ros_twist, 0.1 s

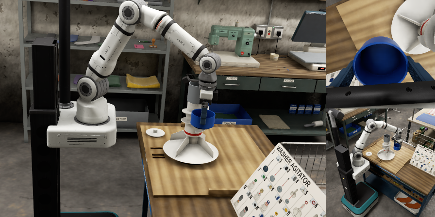R 504 -286 291, 0 0 -100, 25 97 0, 95. Base. Camera 88 -1752 917, 16 91 -37, 99 -13 9

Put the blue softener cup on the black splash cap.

twist: {linear: {x: 0.017, y: 0.134, z: 0.252}, angular: {x: 0.00, y: 0.00, z: 0.00}}
gripper: {position: 0.088}
cmd_vel: {linear: {x: 0.000, y: 0.000}, angular: {z: 0.00}}
